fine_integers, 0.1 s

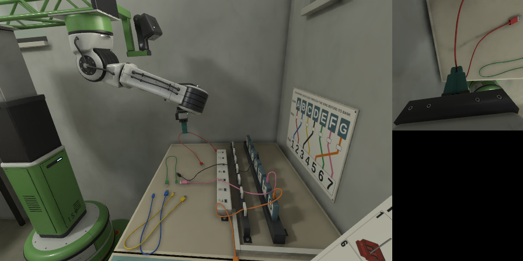R 570 325 123, 0 0 -100, 11 -99 0, 3. Base. Camera 751 -680 514, -10 93 -36, 99 9 -6
57045,32525,12285,-31341,-1806,21,253,0,0,0

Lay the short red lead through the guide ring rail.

53724,32612,9051,-31323,-1811,8,1,-4,0,0
